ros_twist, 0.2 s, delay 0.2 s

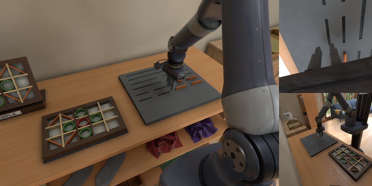R 512 -95 73, 0 0 -100, 99 15 0, 22. Base. Camera 6 302 605, 67 -30 -68, -41 -91 0

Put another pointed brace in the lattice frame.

twist: {linear: {x: 0.015, y: -0.114, z: -0.023}, angular: {x: -0.01, y: 0.00, z: -0.26}}
gripper: {position: 0.022}
cmd_vel: {linear: {x: 0.000, y: 0.000}, angular: {z: 0.00}}
